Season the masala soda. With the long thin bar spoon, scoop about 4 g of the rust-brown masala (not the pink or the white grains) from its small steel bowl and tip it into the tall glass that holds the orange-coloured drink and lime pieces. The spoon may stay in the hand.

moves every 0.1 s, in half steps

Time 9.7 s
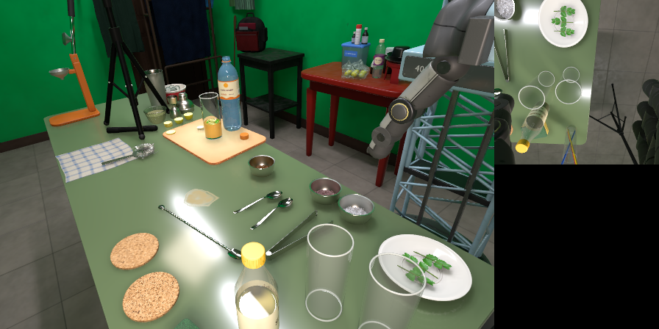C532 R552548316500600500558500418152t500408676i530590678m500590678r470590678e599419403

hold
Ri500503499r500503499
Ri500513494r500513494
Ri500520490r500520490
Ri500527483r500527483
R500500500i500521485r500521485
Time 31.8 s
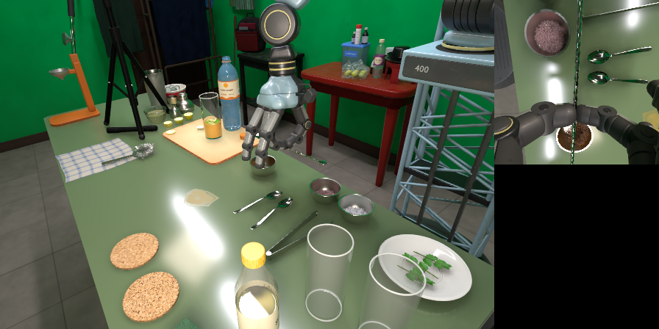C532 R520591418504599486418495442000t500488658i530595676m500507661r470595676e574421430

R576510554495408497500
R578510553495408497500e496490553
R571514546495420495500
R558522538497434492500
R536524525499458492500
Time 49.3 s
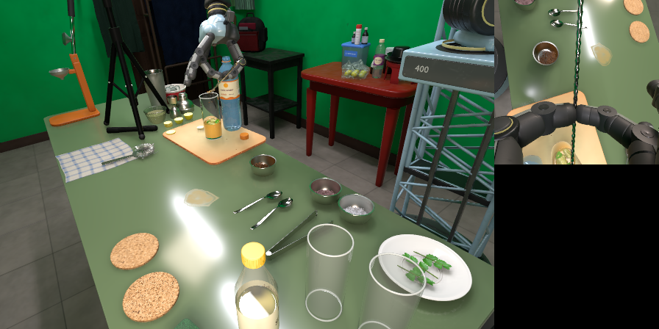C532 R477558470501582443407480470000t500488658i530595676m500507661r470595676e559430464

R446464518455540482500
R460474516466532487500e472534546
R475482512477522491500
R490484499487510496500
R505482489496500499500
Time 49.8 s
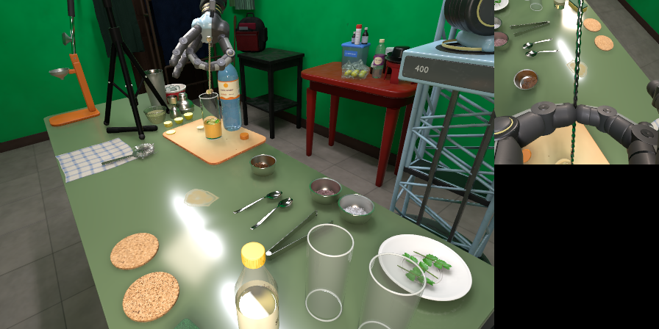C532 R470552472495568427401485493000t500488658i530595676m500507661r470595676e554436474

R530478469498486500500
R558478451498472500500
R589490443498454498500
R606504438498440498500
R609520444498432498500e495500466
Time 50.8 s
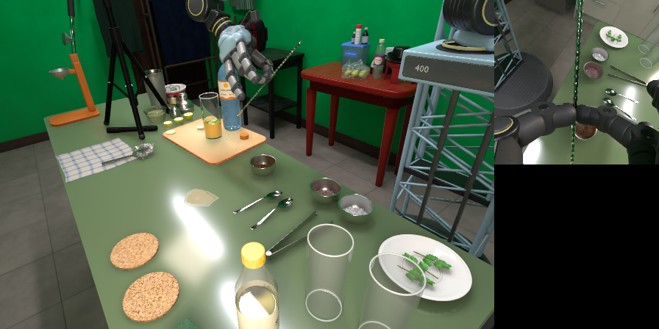C532 R511560453560565453450485415000t500488658i530595676m500507661r470595676e553436462

R553548488499430496500
R549548489501430496500
R543548488501432496500t500511494m500478482e481526436
R538548482502436498500
R535546477500444498500
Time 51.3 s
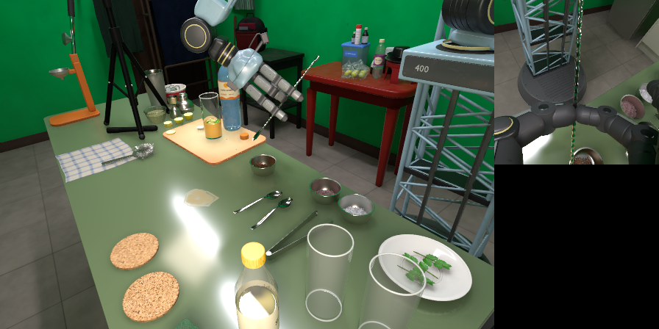C532 R523572450577563494504485401000t500488659i530595676m500507661r470595676e547442449

R532544471500454500500
R525532474500468500500
R516520482500480500500
R507510491500490502500
hold
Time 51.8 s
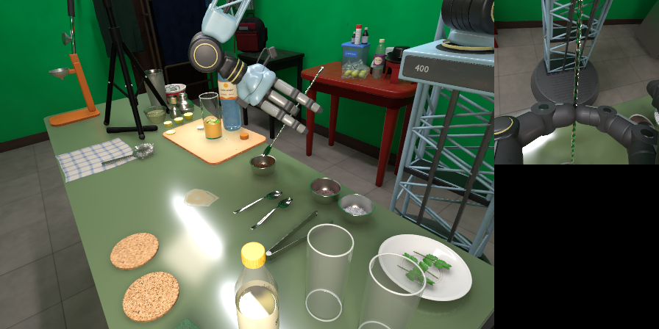C532 R527578446577563511525485404000t500488659i530595676m500507661r470595676e547445440

hold
hold
hold
hold
hold
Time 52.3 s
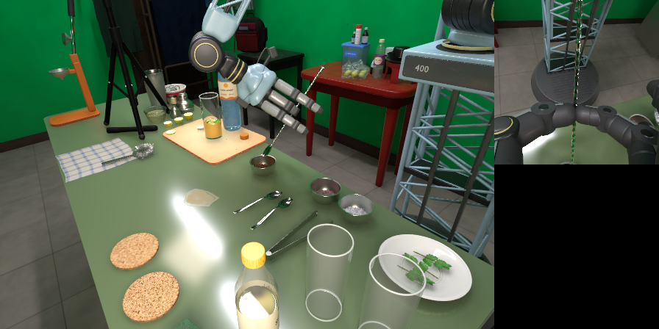C532 R527578446577563510525485404000t500488659i530595676m500507661r470595676e547444440

R502524502499504496500
R502548502497508492500
R498558500
R496552501496502501500
R504542501492500513500
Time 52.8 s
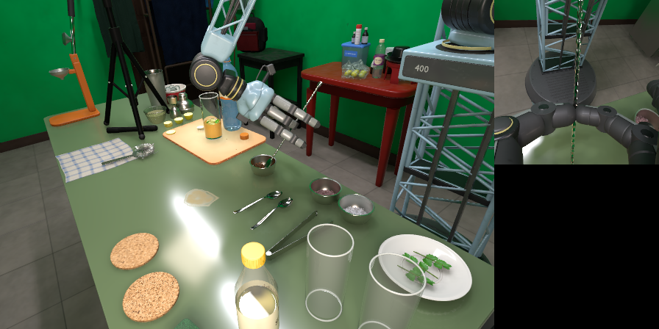C532 R527590446579561506522482404000t500488659i530595676m500507661r470595676e541453441

R509536505488500526500
R509530505486500532500
R508528503486500532500
R502526502488500528500e525466517
R502522502488500526500
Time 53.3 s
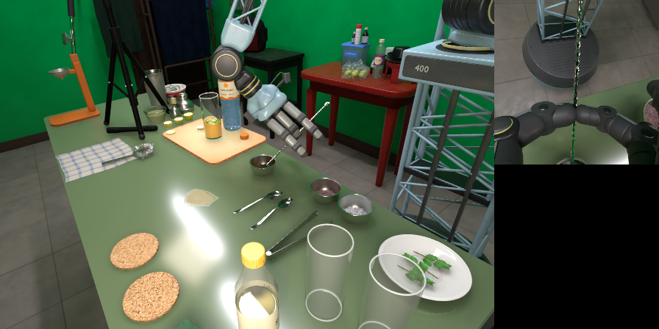C532 R528598447561579498527478406000t500488659i530595676m500507661r470595676e546445446

R511522506486502528500
R522524511485502533500
R526526512483500535500
R522526509485500535500
R515522508486500530500
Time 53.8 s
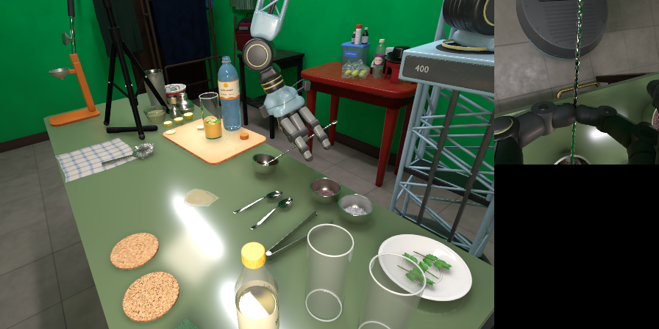C532 R533605448536592487533474409000t500488659i530595676m500507661r470595676e553435457

R511516508488500526500
R505508503492500517500
R500502500495500509500
R495500497
R493498497498500502500
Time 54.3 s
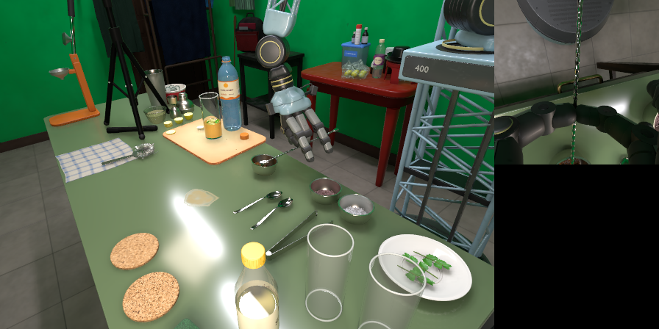C532 R533607449526595482537473411000t500488659i530595676m500507661r470595676e556433465

R498496498497500505500
R502494500497500507500
R505494503497502507500
R505494503497500507500
R508494503497500507500
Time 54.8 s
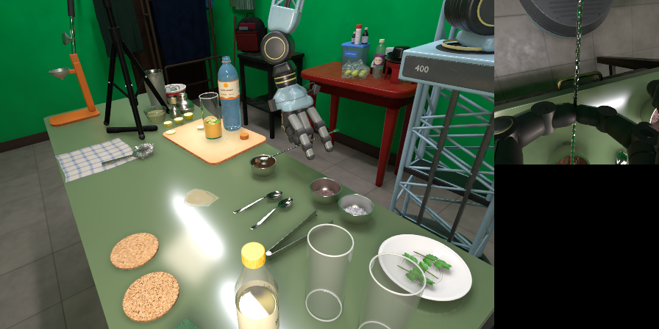C532 R534606449521596479538473412000t500488659i530595676m500507661r470595676e558431469

R509490505497500507500
R507480507495504509500
R503470510495508509500
R494460513497514508500
R486452514497518507500e546466510
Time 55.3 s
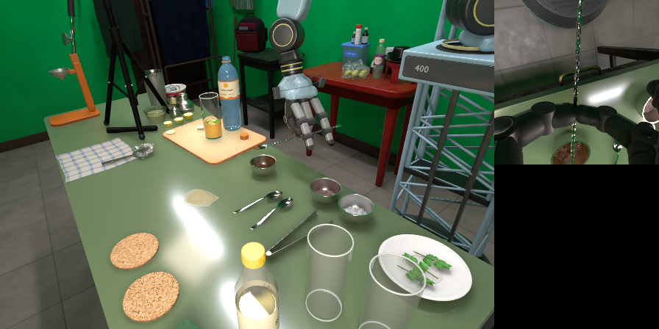C532 R534599451512596476533473410000t500488659i530595676m500507661r470595676e566425474

R474448518497526507500
R467444523499534506500
R461446526499540506500
R459448526499542506500
R456452529499542508500
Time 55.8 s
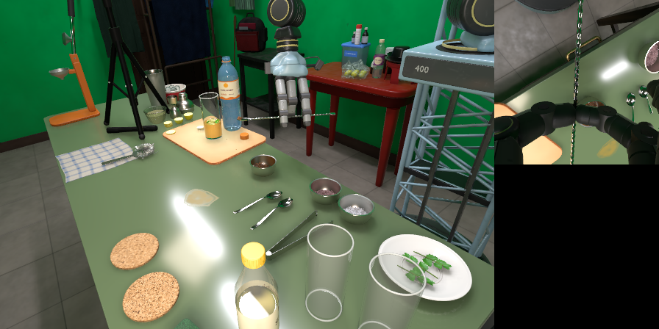C532 R524585457498596473504473404000t500488659i530595676m500507661r470595676e578416475

R452454529499542508500
R450460530501542506500
R446466530501542504500
R440476529500540502500
R436482532498540502500
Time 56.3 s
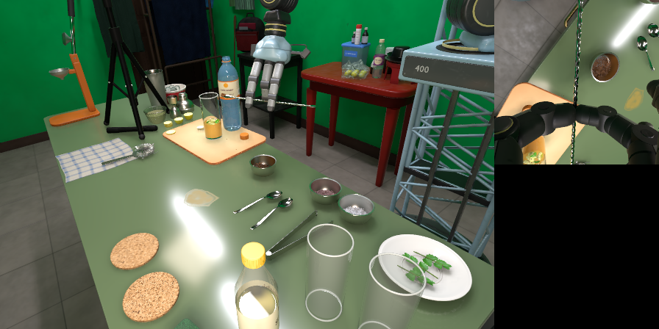C532 R510576465485596477469473409000t500488659i530595676m500507661r470595676e584413473

R434492532498540500500
R436498532500538498500
R442500529500534498500
R449500524500528500500
R464498519500520500500
